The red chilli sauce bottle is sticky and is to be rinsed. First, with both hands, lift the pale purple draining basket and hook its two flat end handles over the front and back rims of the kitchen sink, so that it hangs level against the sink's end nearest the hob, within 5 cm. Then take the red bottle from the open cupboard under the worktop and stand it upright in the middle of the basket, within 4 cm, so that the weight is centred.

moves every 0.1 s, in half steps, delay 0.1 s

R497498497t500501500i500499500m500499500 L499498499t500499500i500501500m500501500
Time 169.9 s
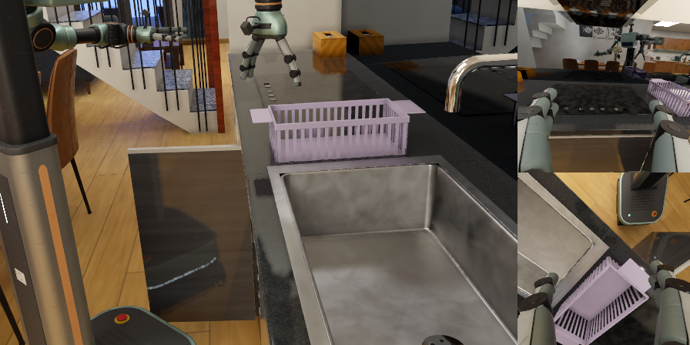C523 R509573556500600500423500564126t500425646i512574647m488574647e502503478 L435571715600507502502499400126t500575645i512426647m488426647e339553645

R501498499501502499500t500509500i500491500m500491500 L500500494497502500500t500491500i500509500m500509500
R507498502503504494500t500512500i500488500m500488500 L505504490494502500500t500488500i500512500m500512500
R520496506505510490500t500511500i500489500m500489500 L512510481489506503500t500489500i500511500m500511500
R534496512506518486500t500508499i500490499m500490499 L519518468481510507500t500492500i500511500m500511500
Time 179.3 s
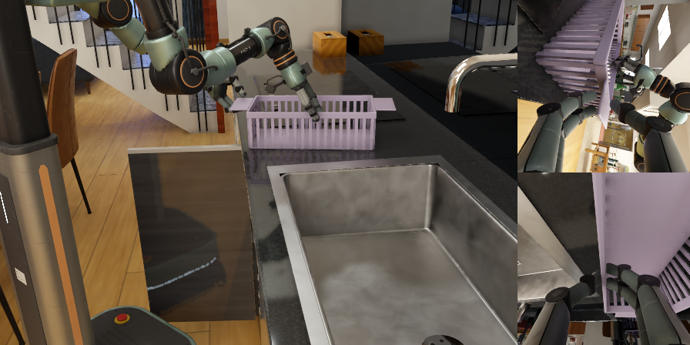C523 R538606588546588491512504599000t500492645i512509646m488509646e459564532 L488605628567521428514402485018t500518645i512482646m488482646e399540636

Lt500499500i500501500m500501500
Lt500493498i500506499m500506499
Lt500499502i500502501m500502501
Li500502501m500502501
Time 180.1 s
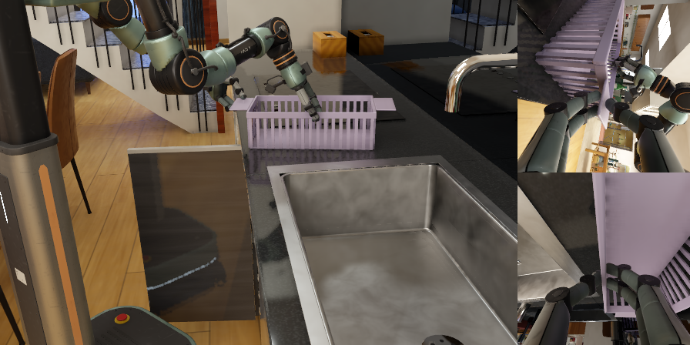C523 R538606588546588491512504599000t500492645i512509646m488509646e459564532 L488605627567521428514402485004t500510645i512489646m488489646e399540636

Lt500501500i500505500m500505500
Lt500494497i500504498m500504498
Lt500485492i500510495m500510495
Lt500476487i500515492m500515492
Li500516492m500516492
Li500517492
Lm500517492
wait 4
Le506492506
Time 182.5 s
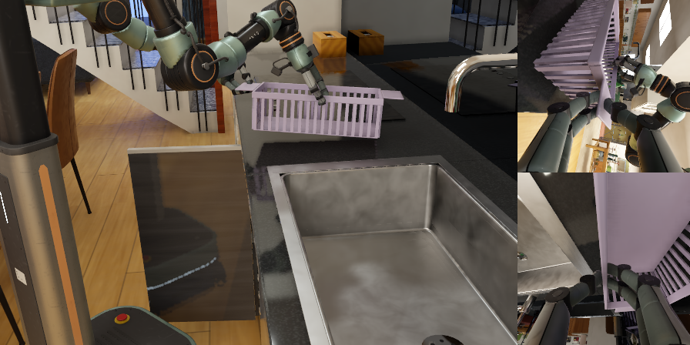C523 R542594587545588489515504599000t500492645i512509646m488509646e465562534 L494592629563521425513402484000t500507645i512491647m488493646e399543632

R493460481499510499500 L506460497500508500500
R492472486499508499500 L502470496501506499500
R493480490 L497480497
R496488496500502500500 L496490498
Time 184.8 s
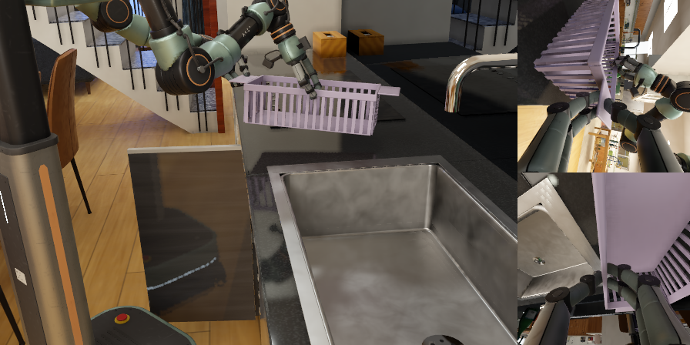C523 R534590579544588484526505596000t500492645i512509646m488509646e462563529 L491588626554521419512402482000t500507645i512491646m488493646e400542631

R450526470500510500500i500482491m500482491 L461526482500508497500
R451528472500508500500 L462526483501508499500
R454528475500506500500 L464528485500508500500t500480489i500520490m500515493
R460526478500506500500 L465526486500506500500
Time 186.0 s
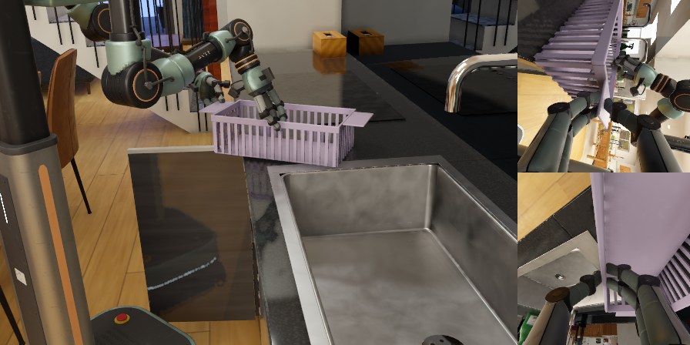C523 R512605566542588478537506593000t500492645i512509646m488509646e438566518 L474604617545520413510402482000t500507645i512492646m488492646e394548629

Lt500501500i500499500m500499500
R497498497 Lt500502500i500498500m500498500
Lt500503500i500497500m500497500
Lt500504500i500496500m500497500
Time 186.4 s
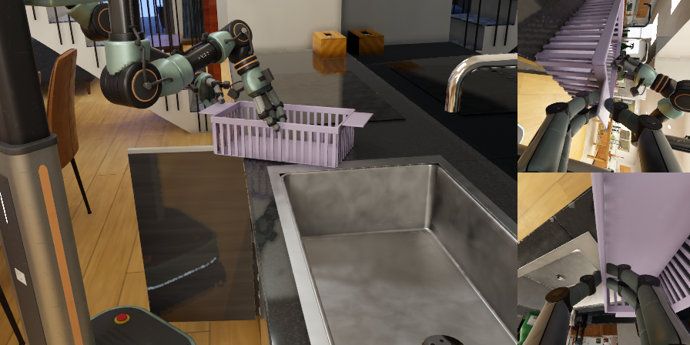C523 R512606566542588478537506593000t500492645i512509646m488509646e437565518 L474604618545520413510402482003t500509645i512489647m488489647e394547629

L497496497t500512500i500489500m500490500
Li500491500
Li500494500
hold
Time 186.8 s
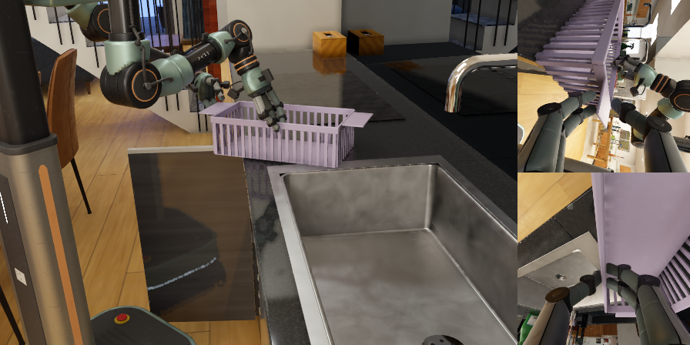C523 R512606566542588478537506593000t500492645i512509646m488509646e437565518 L474604617545520413510402482022t500520645i512480647m488481647e394548629

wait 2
L497498500
L493496504
L486496508t500501500i500499500m500499500
R502498496 L476496515
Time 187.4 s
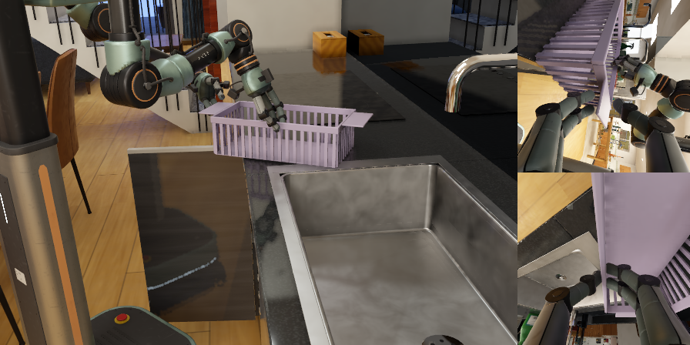C523 R512606566542588478537506593000t500492645i512509646m488509646e437565518 L474604618545520413510402482025t500522645i512479647m488479647e394548629

R507496490500498500500 L468494525t500502500i500498500m500498500
R517496481499496501500 L462496533
R526494472497492500500 L459498539503498500500t500502500i500498500m500498500
R538496464499490501500 L459506544507496502500
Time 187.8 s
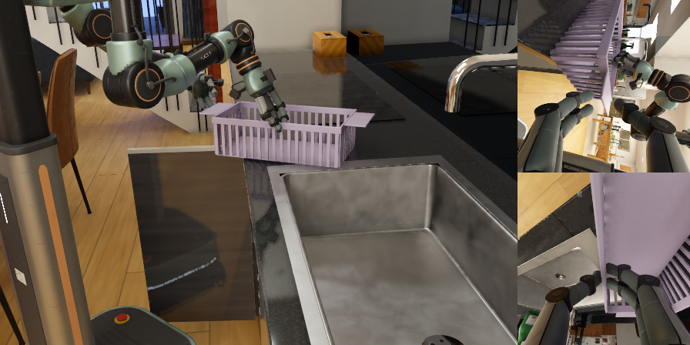C523 R514605564542588478536506593000t500492645i512509646m488509646e440565515 L468604623545521413510402482028t500523645i512478647m488478647e389551629

R543496462500488500500 L462510547511494503500t500502500i500498500
R549496459500488500500 L465514550514494503500m500499500
R551498460500488500500 L463516554514494503500m500499500
R553498460500488500500 L463518560517492503500t500501500
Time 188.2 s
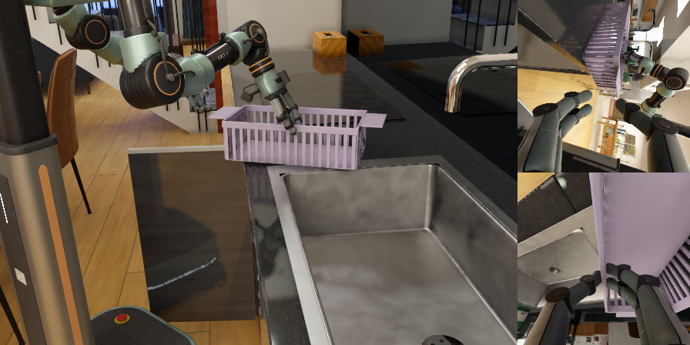C523 R523605557544588481528507596000t500492645i512509646m488509646e453561502 L460606633548528417513404475032t500525645i512476647m488476647e382554631

R553498460500486500500 L462522564517490503500m500499499
R555496459500486500500t500519490i500481491 L459522567520490503500
R558496456500486500500 L454522568520490503500i500499500m500499500
R559498455501486501500 L453522569521488505500
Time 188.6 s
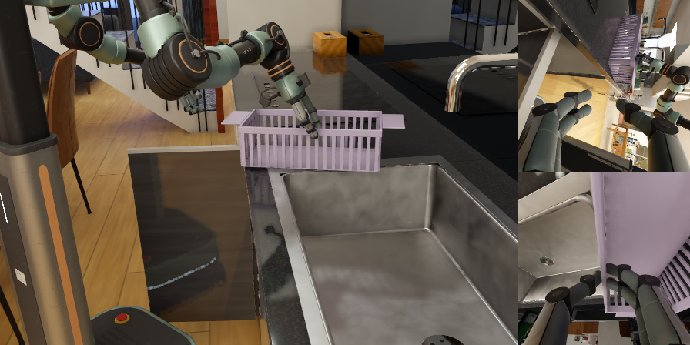C523 R535605549545588485518507598000t500492645i512509646m488509646e468551489 L453611647552539424517408464033t500526645i512475647m488475646e375555635

R559498455501484501500 L451524574521488505500
R558496453500484500500 L449522574521488505500
R556496452500486500500 L449522571521488505500
R557498449500486500500 L446522574524486505500
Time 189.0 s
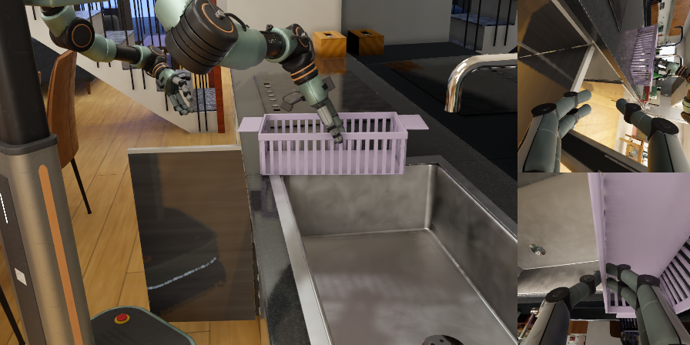C523 R548605540546588491507507600000t500492645i512508646m488509646e481536479 L443616662556551435524415453034t500526645i512475647m488474647e368555639

R552498448501486499500 L447520572524486505500
R548496446501486499500 L450518569522488506500
R544498445503488500500 L455516560520488506500
R537498449501490501500 L468510542514492503500
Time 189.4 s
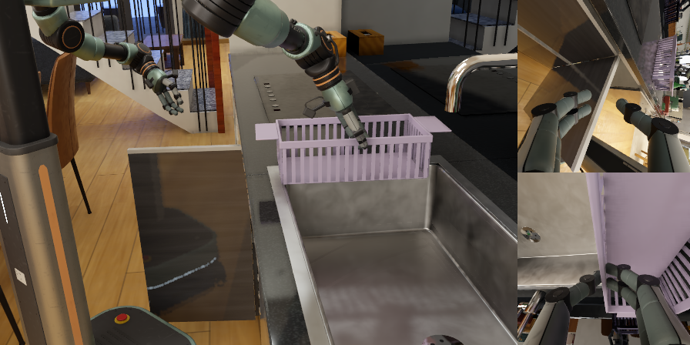C523 R560605529547588496497506600000t500492645i512508646m488509646e490520473 L432621677559563450532425442034t500526645i512475647m488474647e360555643

R527498455500492500500 L480506525510496502500
R518496469500494500500 L490502512506498500500
R510496479
hold
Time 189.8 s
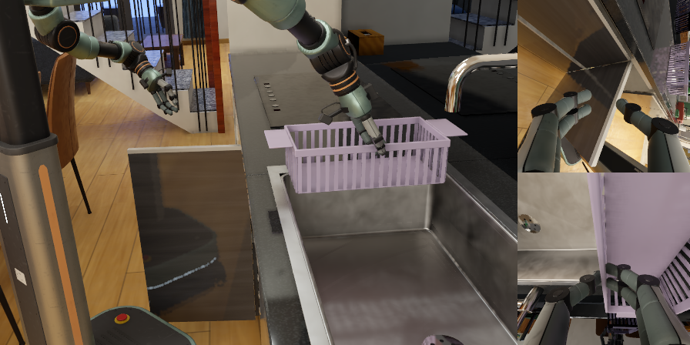C523 R567606521547588500491505599000t500492645i512508646m488509646e495509472 L428623684560568458536430438034t500526645i512475647m488474647e356555644

hold
hold
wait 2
L500500500
R496496498
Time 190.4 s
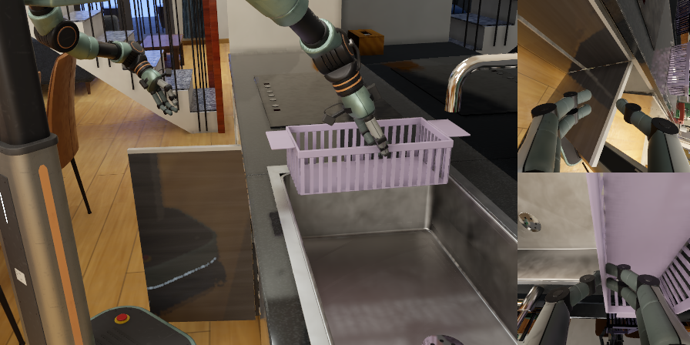C523 R567606519547588500490505599000t500492645i512508646m488509646e496507472 L428623684560568458536430438034t500526645i512475647m488474647e356555643

hold
hold
R496496493 L499498499
R498498483501500499500
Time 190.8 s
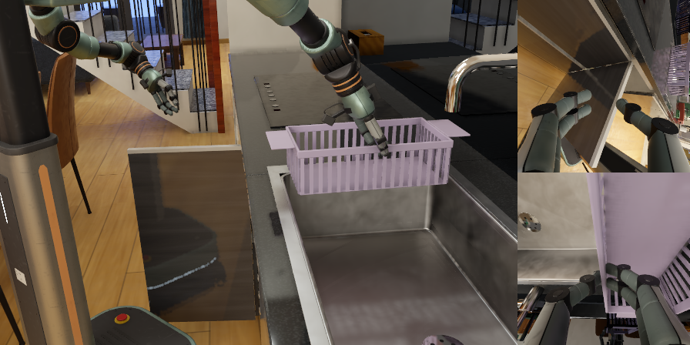C523 R567606519547588500490505599000t500492645i512508646m488509646e496507472 L428624684560568458536430438034t500526645i512475647m488474647e357555644

R501498469501502499500
R501502460503502500500
R501512460510502502500
R498524463517502503500
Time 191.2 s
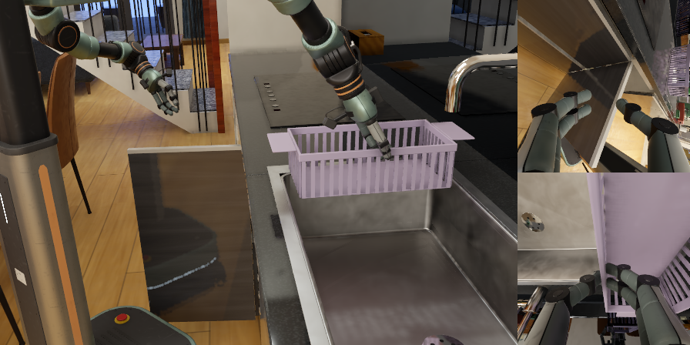C523 R568606514548588501491504600000t500492645i512508646m488509646e500499473 L428623684560568458536430438034t500526645i512475647m488474647e357555644

R498532466521502502500
R497536470524500502500
R496536476523500501500
R498532480520500501500
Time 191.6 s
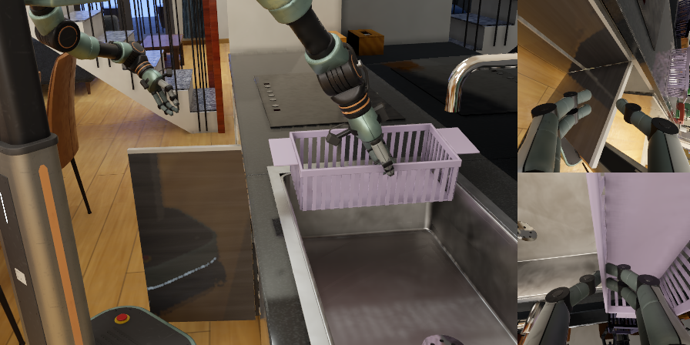C523 R568613508546588513492489599000t500492645i512508646m488508646e495503470 L428624684560568458536430438034t500526645i512475647m488474647e357555644

R498532486518500502500
R499530490518500502500
R499530490517500500500
R499530490517500500500
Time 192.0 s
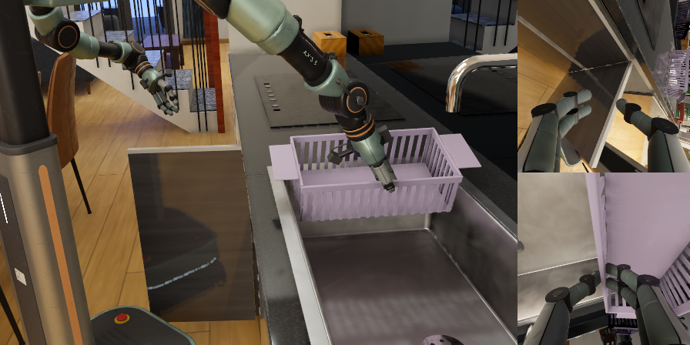C523 R568621504545586525493475597000t500491645i512508646m488508646e488516469 L428624684560568458536430438034t500526645i512475647m488474647e357555644

R497530491517498500500
R497530494517498500500
R497532494517500500500
R499532493517500500500
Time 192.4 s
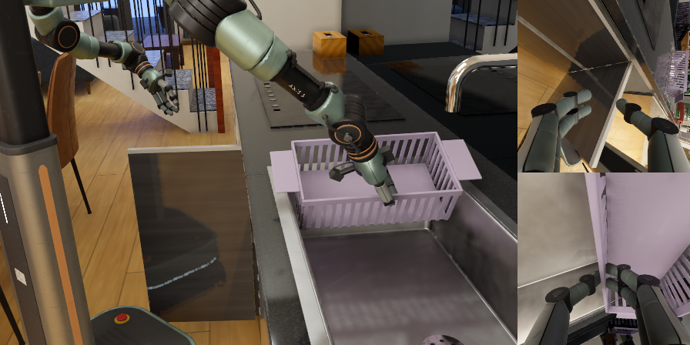C523 R568628503544582536493463593000t500491645i512508646m488508646e483527472 L428623684560568458536430438034t500526645i512475647m488474647e357555644

R497528489514500500500t500520489i500481490m500484493
R498522486508500500500
R498512483501500499500
R499500484493500498500
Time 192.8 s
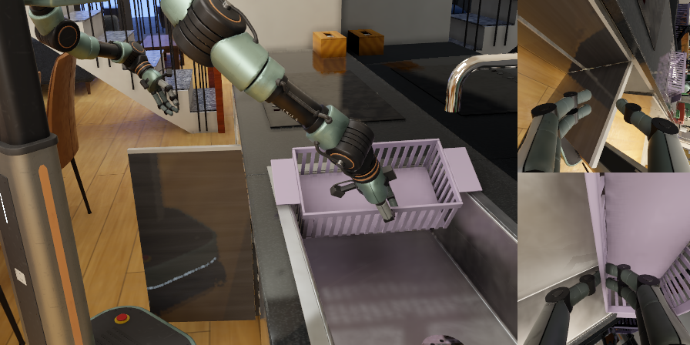C523 R569634501544578544493454588000t500491645i512508646m488509646e483536480 L428624684560568458536430438034t500526645i512475647m488474647e357555644

R498500486486500500500t500519490m500482491
R497500491480500499500
R497500494477500499500
R496498498477500499500
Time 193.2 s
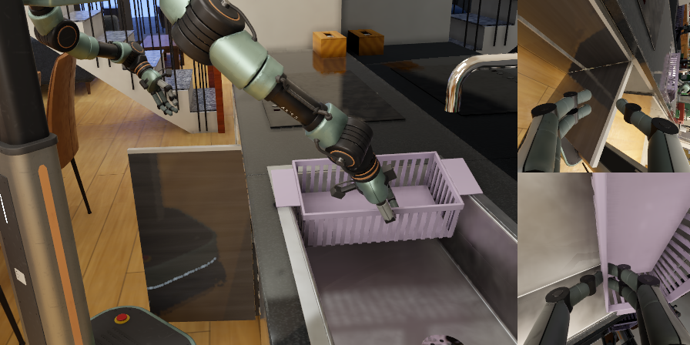C523 R569633499545581538493461592000t500492644i512508646m488510646e483534478 L428624684560568458536430438034t500526645i512475647m488474647e357555644

R496498501477500499500 L499498499
R497498506477500499500
R497498508477500499500
R495496510477500499500
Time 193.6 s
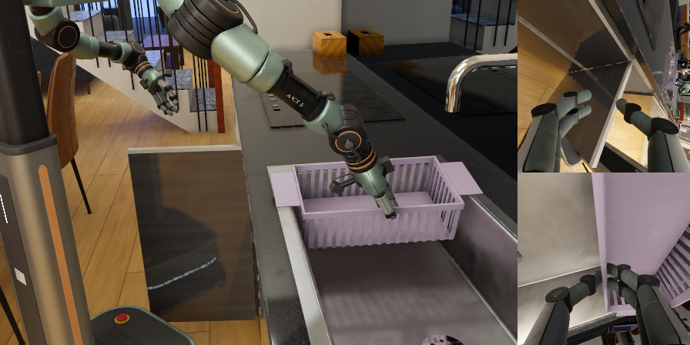C523 R569633499545586525492476597000t500492644i512508646m488509646e482531475 L428624684560568458536430438034t500526645i512475647m488474647e357555644

R495494513479500498500
R497494514479500498500
R497494517479500498500
R497494517479500498500
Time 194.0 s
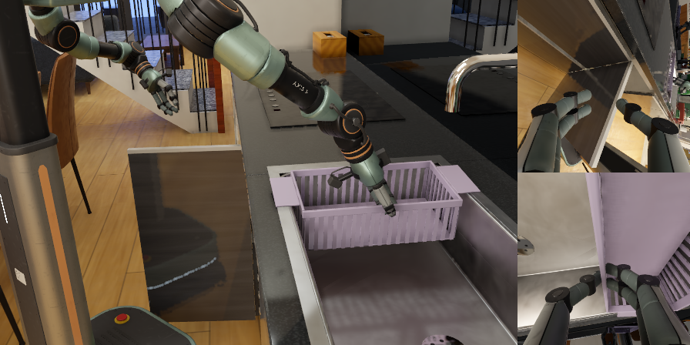C523 R568632501546588511492492599000t500492645i512508646m488509646e482531475 L428624684560568458536430438034t500526645i512475647m488474647e357555644

R497496514484500498500
R498496510490500498500
R498498507
hold
